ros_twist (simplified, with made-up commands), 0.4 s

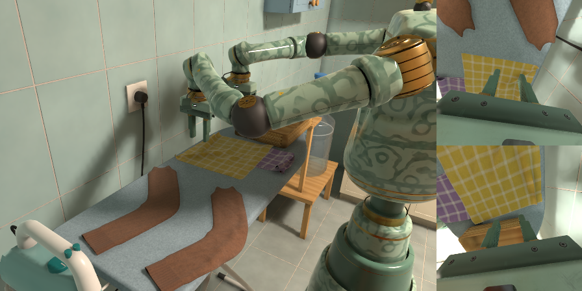R 538 3 993, 1 0 -100, 100 -2 1, 40. L 545 241 993, 1 -2 -100, 100 -3 1, 40. Base. Camera 18 1008 1416, 46 -77 -44, -85 -52 3

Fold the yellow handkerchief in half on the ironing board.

right_twist: {linear: {x: -0.018, y: -0.019, z: -0.184}, angular: {x: 0.00, y: 0.01, z: 0.21}}
right_gripper: {position: 0.040}
left_twist: {linear: {x: -0.050, y: -0.024, z: -0.183}, angular: {x: 0.00, y: 0.00, z: 0.22}}
left_gripper: {position: 0.040}
cmd_vel: {linear: {x: 0.000, y: 0.000}, angular: {z: 0.000}}
